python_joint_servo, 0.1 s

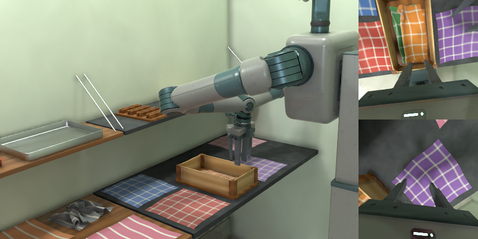R joints 58 41 -91 108 -125 80 -61, 516 -218 59, 6 -7 -100, -74 -68 0, 78. L joints 73 14 -108 124 57 -82 116, 384 -14 133, 9 -4 -100, 0 -100 4, 43. Torso joints 814. Base. Camera -551 1476 816, 63 -73 -27, -77 -64 -4
right.servo_j([1.012, 0.716, -1.580, 1.890, -2.185, 1.404, -1.064])
right.gripper.move(0.078)
left.servo_j([1.270, 0.236, -1.891, 2.167, 1.002, -1.432, 2.030])
left.gripper.move(0.043)
torso.move(0.814)
base.move(0.000, 0.000, 0.000)

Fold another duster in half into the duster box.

right.servo_j([1.045, 0.742, -1.606, 1.859, -2.142, 1.341, -1.314])
right.gripper.move(0.071)
left.servo_j([1.262, 0.165, -1.870, 2.105, 1.045, -1.448, 2.029])
left.gripper.move(0.046)
base.move(0.000, 0.000, 0.001)
